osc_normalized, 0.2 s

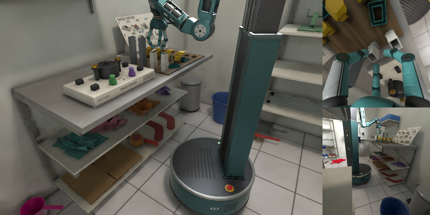R 348 -180 945, 8 -4 -100, 11 99 -3, 42, tips 0 -29 153, 25 14 153, -25 15 152. Base. Camera 204 947 1199, 10 -86 -50, -99 -10 -2

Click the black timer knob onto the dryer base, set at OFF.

[-0.144, -0.327, 0.007, 0.013, -0.022, -0.280, 0.44, 0.000, 0.000, 0.000, 0.000, 0.000, 0.000, 0.000, 0.000, 0.000, 0.000, 0.000, 0.000]
